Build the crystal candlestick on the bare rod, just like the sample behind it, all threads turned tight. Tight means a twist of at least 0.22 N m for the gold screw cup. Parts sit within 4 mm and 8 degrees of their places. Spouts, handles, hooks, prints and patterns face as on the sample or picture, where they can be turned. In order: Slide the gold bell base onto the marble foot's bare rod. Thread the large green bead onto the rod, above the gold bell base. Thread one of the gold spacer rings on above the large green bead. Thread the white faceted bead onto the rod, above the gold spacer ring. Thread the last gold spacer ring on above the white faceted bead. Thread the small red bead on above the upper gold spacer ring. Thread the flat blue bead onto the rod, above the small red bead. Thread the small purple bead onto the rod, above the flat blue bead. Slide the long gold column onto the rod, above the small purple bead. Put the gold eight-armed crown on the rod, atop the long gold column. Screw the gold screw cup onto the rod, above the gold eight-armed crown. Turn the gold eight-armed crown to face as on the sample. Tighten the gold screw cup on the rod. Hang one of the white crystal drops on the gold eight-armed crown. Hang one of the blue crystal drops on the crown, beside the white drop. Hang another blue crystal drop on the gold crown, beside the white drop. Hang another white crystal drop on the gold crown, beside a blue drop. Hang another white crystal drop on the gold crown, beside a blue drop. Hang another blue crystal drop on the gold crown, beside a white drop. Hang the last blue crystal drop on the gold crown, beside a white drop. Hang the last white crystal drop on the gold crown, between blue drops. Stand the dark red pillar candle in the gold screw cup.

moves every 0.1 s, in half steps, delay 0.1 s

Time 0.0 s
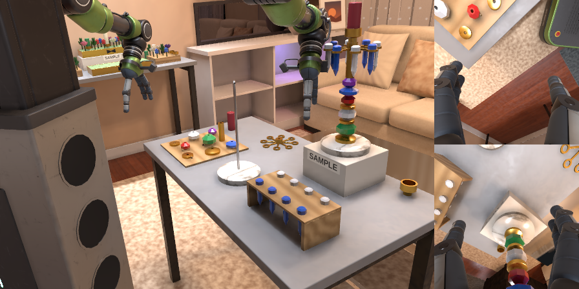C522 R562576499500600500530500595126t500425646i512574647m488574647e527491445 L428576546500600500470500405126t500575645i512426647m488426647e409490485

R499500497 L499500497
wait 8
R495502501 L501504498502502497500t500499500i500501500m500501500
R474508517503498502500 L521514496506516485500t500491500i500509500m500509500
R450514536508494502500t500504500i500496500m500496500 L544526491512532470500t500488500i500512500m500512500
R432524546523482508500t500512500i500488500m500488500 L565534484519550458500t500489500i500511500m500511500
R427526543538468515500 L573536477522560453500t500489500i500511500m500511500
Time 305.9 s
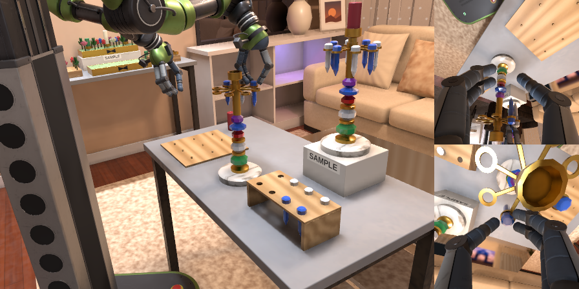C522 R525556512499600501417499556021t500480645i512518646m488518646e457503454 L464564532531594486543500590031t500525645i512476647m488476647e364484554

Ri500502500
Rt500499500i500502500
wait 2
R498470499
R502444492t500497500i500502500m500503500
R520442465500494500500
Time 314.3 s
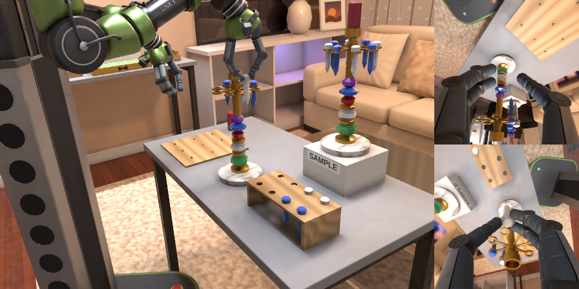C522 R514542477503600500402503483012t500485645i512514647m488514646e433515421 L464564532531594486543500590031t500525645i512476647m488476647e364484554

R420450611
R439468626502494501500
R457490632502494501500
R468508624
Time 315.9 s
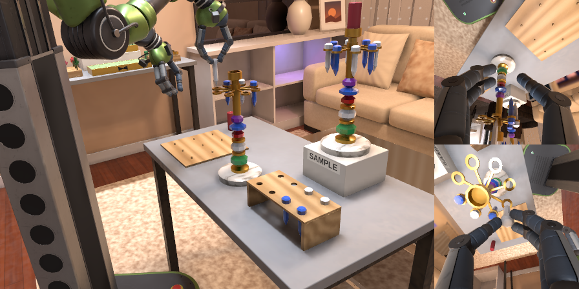C522 R497539512499600499403499477012t500484645i512514647m488514646e439512437 L464564532531594485543500590031t500525645i512476647m488476647e364484554

R499576497
R499572497
R499562497
R499548497
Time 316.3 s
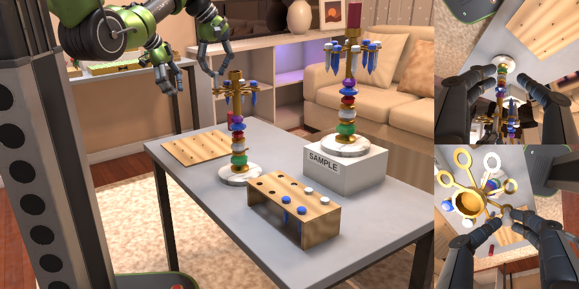C522 R497550512498600499403498477012t500484645i512513647m488514646e438513435 L464564532531594486543500590031t500525645i512476647m488476647e364484554

R499536497t500507498i500493498m500494498
R499522497t500502499i500498499m500498499
Rt500499500i500501500m500501500
Rt500498500i500502500m500502500
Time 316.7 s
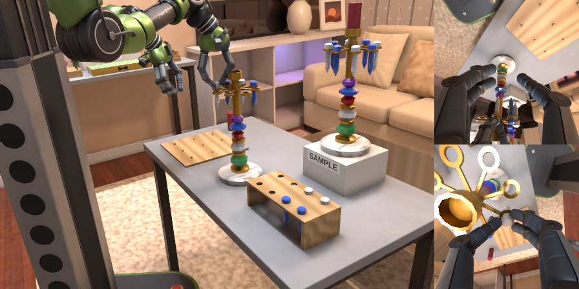C522 R497556512499600499403498477013t500484645i512514647m488514646e438513434 L464564532531594486543500590031t500525645i512476647m488476647e364484554

Rt500497500i500503500m500503500
Rt500496500i500504500m500504500
Rt500495500i500506500m500505500
Rt500497500
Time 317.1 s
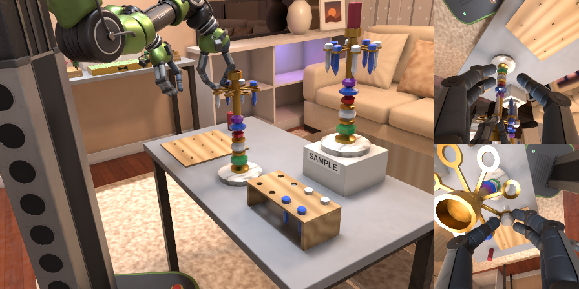C522 R497556512499600499403498477019t500480645i512517647m488517646e438513434 L464564532531594486543500590031t500525645i512476647m488476647e364484554

hold
hold
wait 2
R499470497
R499438497t500498500i500502500m500502500
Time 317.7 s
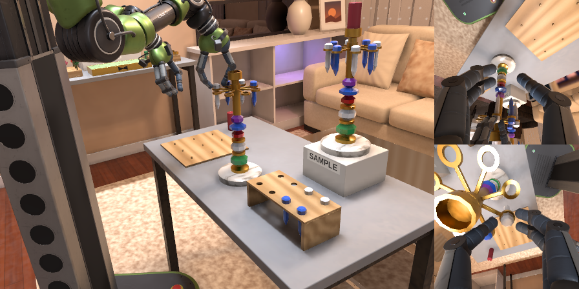C522 R497556512499600499403498477027t500478645i512522647m488521646e438513434 L464564532531594486543500590031t500525645i512476647m488476647e364484554

R505398491
R512382479500504500500m500502500
R530400448500506500500
R547438418500508500500
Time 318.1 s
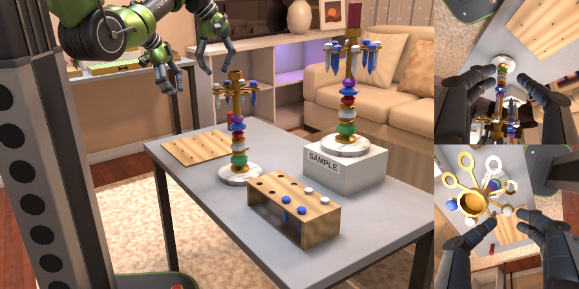C522 R498544511499600500403499477030t500476645i512523647m488523647e439513436 L464564532531594485543500590031t500525645i512476647m488476647e364484554

R559492398500508500500
R564538389498510499500
R564572389499510497500
R564588392499510497500
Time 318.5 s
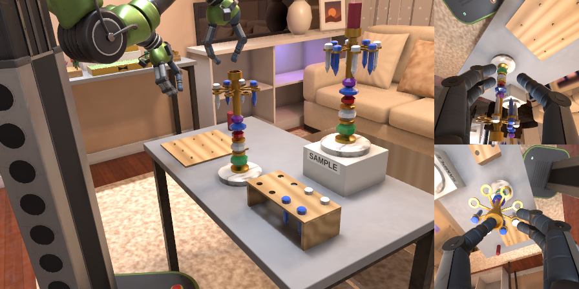C522 R506538498499600500402499482031t500476645i512523647m488523647e439513431 L464564532531594485543500590031t500525645i512476647m488476647e364484554

R563594393501510498500
R564598396501512498500
R567600400499512497500
R568602405499512497500
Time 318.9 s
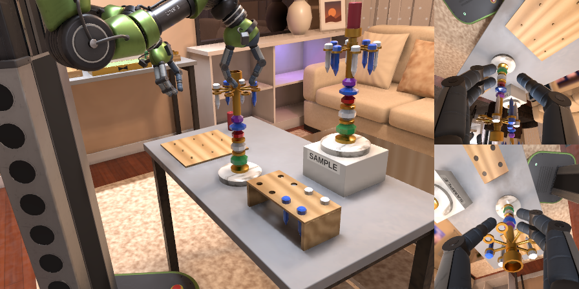C522 R516552481499600500401499487031t500476645i512523647m488523647e435515424 L464564532531594486543500590031t500525645i512476647m488476647e364484554

R573606413499512497500
R579608418501512498500
R582604420502510497500
R583600416500510496500
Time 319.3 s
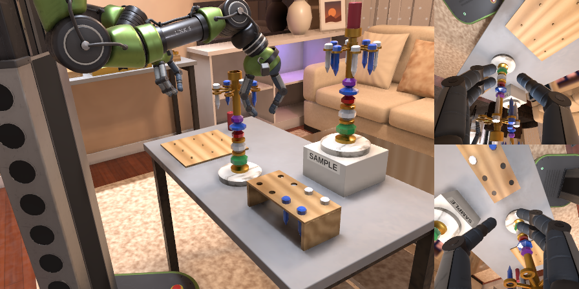C522 R528568467500600500400500494031t500476645i512523647m488523647e436515422 L464564532531594486543500590031t500525645i512476647m488476647e364484554

R584594410500510496500
R580592408499510497500
R574590411499508497500
R565586419499508497500
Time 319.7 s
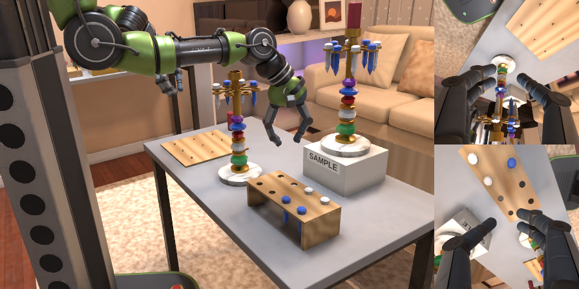C522 R541583454501600500400501499031t500476645i512523647m488523647e443514423 L464564532531594486543500590031t500525645i512476647m488476647e364484554

R546578439
R530564460
R515542478
hold
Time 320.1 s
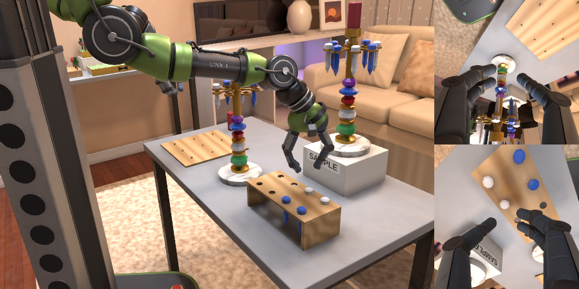C522 R549596443501600500400501502031t500476645i512523647m488523647e452512423 L464564531531594486543500590031t500525645i512476647m488476647e364484554

R502510497
hold
hold
hold
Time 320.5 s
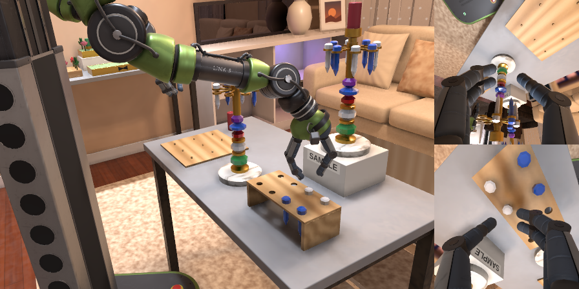C522 R550598442502600500400502503031t500476645i512523647m488523647e454511423 L464564532531594486543500590031t500525645i512476647m488476647e364484554

R500518500
R500534500
R498548499
R500550500
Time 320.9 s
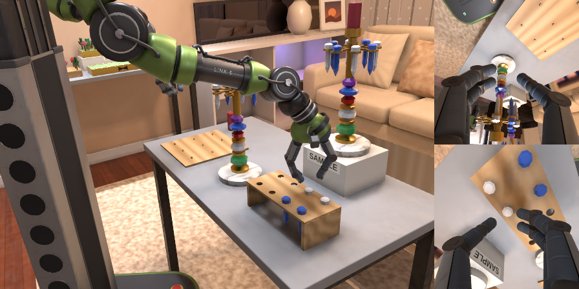C522 R550601442502600500400502503031t500476645i512523647m488523647e455511424 L464564532531594486543500590031t500525645i512476647m488476647e364484554

R498544499
R498536499
R500528500
R498522499
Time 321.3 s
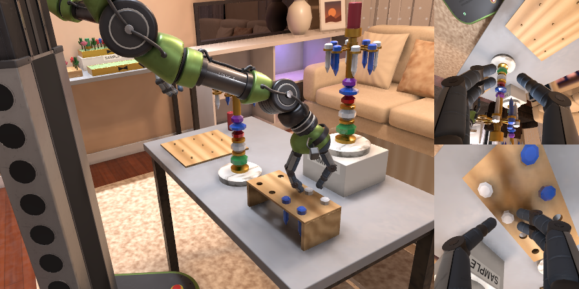C522 R550608442502600500400502503031t500476645i512523647m488523647e459509425 L464564532531594486543500590031t500525645i512476647m488476647e364484554

hold
hold
hold
Rt500504500i500495500m500496500
R500504500t500505500i500494500m500495500
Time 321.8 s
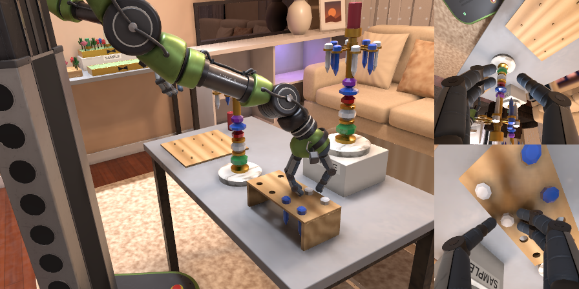C522 R550610442502600500400502503031t500476645i512524647m488523647e461509425 L464564532531594486543500590031t500525645i512476647m488476647e364484554

Rt500505500
Rt500505500i500494500m500495500
Rt500505500i500494500m500495500
Rt500505500i500494500m500495500
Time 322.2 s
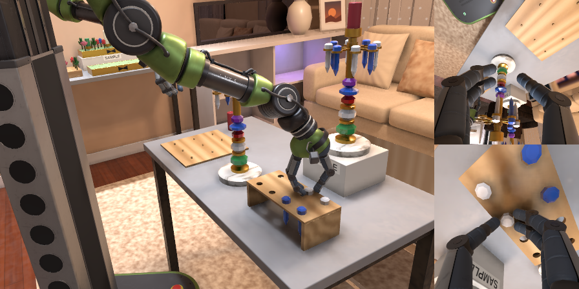C522 R550610442502600500400502503018t500482645i512517647m488518647e461509425 L464564532531594486543500590031t500525645i512476647m488476647e364484554

Rt500505500i500494500m500495500
Rt500501499i500498499m500499499
Rt500505498i500495498m500497499
Rt500509496i500492497m500494498
Rt500511495i500491496m500492497
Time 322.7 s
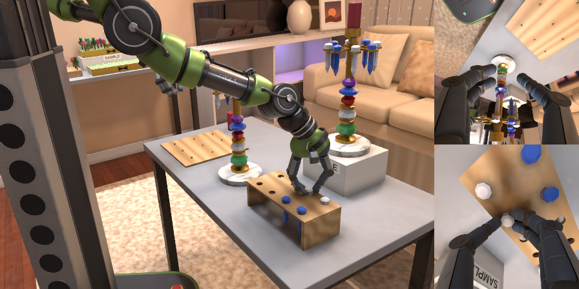C522 R550610442502600500400502503014t500484646i512515647m488515647e461509425 L464564532531594486543500590031t500525645i512476647m488476647e364484554

hold
Rt500510496m500492497
Ri500491497
hold
hold
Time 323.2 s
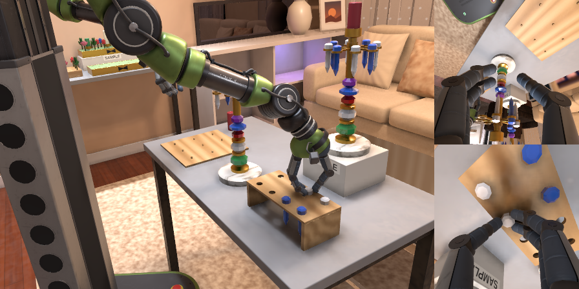C522 R550610442502600500400502503012t500485645i512514646m488514646e461509425 L464564532531594486543500590031t500525645i512476647m488476647e364484554

R500480500
R500454500
R500418500
R498390499
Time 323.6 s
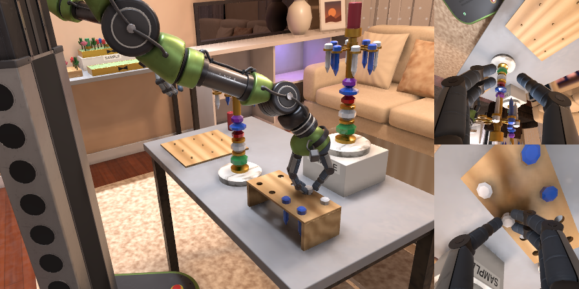C522 R550607442502600500400502503012t500485645i512515647m488514646e459509425 L464564532531594486543500590031t500525645i512476647m488476647e364484554

R497370505500498500500
R497364514500496500500
R493368537500492500500
R493376561500490500500
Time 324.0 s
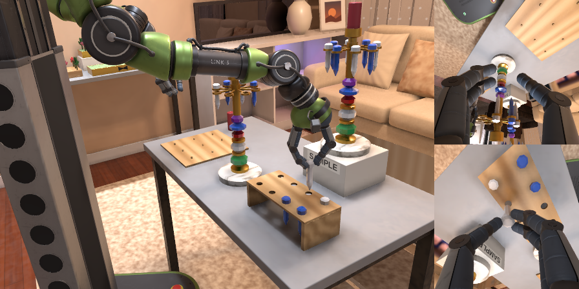C522 R550589443502600500400502502012t500485645i512514647m488514646e451512423 L464564531531594486543500590031t500525645i512476647m488476647e364484554

R492384578501486503500
R490390589501486503500
R490392594501486503500
R489392595500484500500
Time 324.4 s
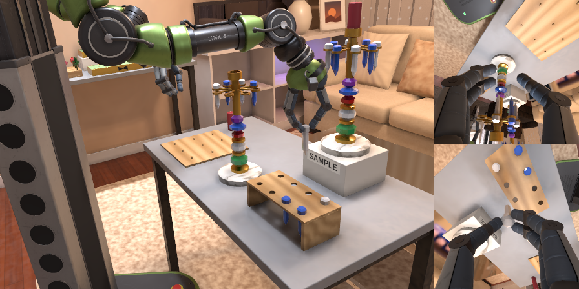C522 R549570453502600500400502496012t500485645i512514647m488514646e449512424 L464564532531594486543500590031t500525645i512476647m488476647e364484554

R489392595500484500500
R489394595500484500500
R491392596502484501500
R489394595502484501500
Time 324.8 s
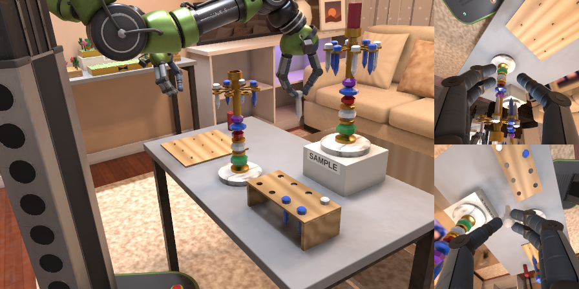C522 R548552468502600500401502487012t500485645i512514647m488514646e453511429 L464564532531594486543500590031t500525645i512476647m488476647e364484554

R491394596502482501500
R493400600500482500500
R502414609500482500500
R511438614500484500500
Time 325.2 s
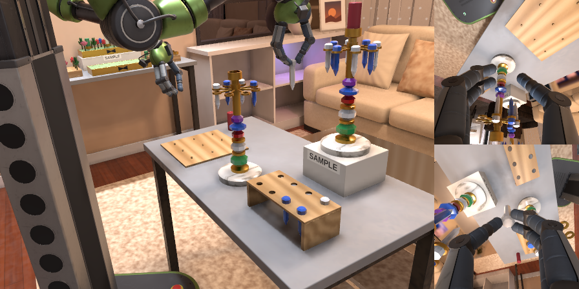C522 R547536484502600500402502478012t500485645i512514647m488514646e459508436 L464564532531594486543500590031t500525645i512476647m488476647e364484554

R524490606500484500500
R531538591502484501500
R504564562502484501500
R463560536503484499500
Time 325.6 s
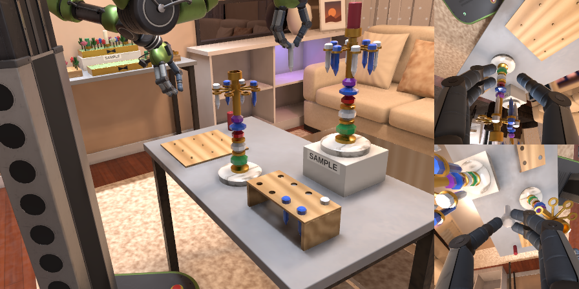C522 R550531501502600500405501469012t500485645i512514647m488514646e466502446 L464564532531594486543500590031t500525645i512476647m488476647e364484554

R417528508501486498500
R389494489501486498500
R379478477501488498500
R385482476500490500500
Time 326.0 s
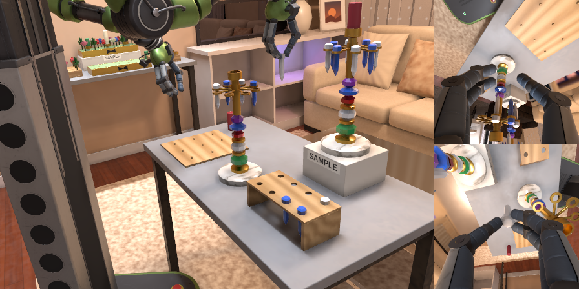C522 R542537505502600501408502462012t500485645i512514647m488514646e460505444 L464564532531594485543500590031t500525645i512476647m488476647e364484555

R412502480499492502500
R443520486
R470524492
hold
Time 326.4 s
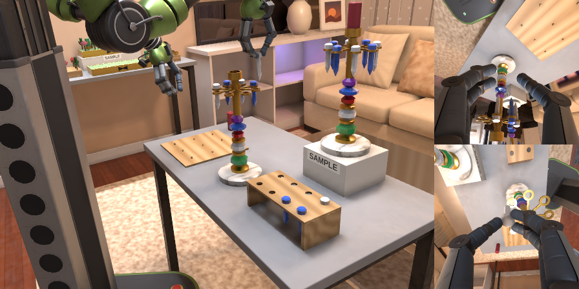C522 R527535502502600501410502457012t500485645i512514647m488514646e450510438 L463564532531594485543500590031t500525645i512476647m488476647e364484554

hold
hold
Rt500509498m500491497
hold
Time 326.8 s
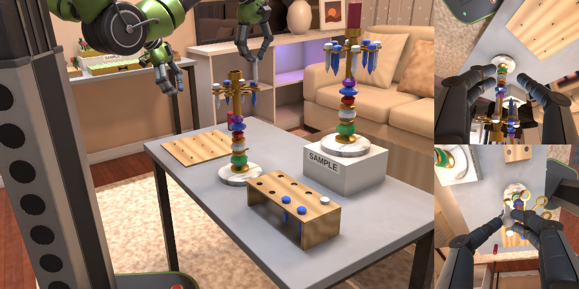C522 R525538502501600500410501457012t500485645i512514647m488514646e449510437 L464564532531594485543500590031t500525645i512476647m488476647e364484554

hold
hold
R499506497502500497500
R499514497503500495500
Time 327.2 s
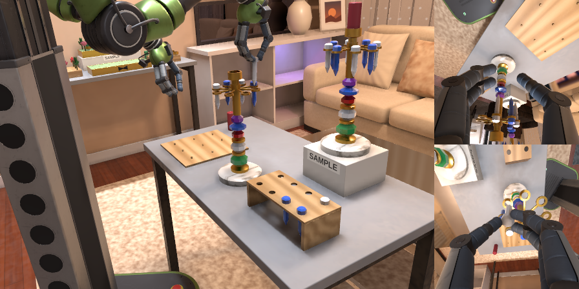C522 R525538502501600500410501457012t500485646i512514646m488514646e449510437 L464564532531594486543500590031t500525645i512476647m488476647e364484554

R499530497501500494500
R499546497
R498564499
R498576499
